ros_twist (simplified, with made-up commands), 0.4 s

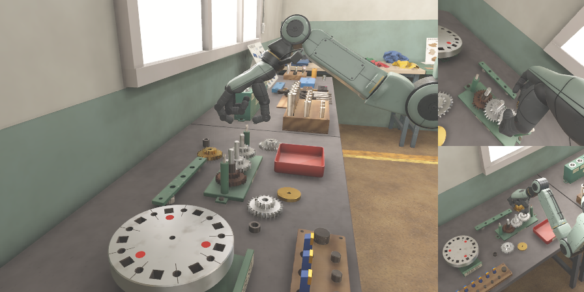R 623 11 148, 0 8 -100, 96 29 2, 30, tips 22 22 129, 22 90 130, 8 52 90, -14 48 80. Base. Camera 417 767 395, 32 -87 -37, -94 -34 -1

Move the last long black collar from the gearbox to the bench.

twist: {linear: {x: 0.026, y: 0.152, z: -0.069}, angular: {x: 0.01, y: -0.01, z: 0.04}}
gripper: {position: 0.030}
thumb: {thumb_x: 0.000, thumb_y: 0.000, thumb_z: 0.000}
index: {index_x: 0.000, index_y: 0.000, index_z: 0.000}
middle: {middle_x: 0.000, middle_y: 0.000, middle_z: 0.000}
ring: {ring_x: 0.000, ring_y: 0.000, ring_z: 0.000}
cmd_vel: {linear: {x: 0.000, y: 0.000}, angular: {z: 0.000}}
